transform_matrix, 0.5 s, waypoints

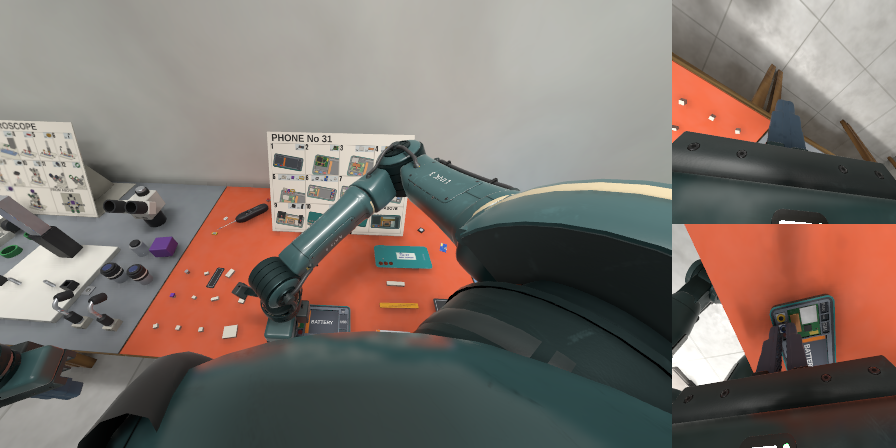R 295 -63 31, 1 1 -100, 80 -60 0, 8. L 397 298 83, 0 -1 -100, 24 97 -1, 0. Base. Head -34 47. Camera 95 -45 558, 56 -39 -73, -56 -83 0
right matrix: 0.602 0.798 0.009 0.295 0.798 -0.602 0.008 -0.063 0.012 0.002 -1.000 0.031; gripper: 0.008
left matrix: -0.970 0.241 -0.003 0.397 0.241 0.970 -0.011 0.298 0.000 -0.011 -1.000 0.083; gripper: 0.000
base: 0.000 0.000 0.000
head: -0.599 0.820

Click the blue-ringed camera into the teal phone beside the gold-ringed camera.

right matrix: 0.602 0.798 0.008 0.294 0.798 -0.602 0.008 -0.062 0.011 0.002 -1.000 0.025; gripper: 0.000
head: -0.597 0.820
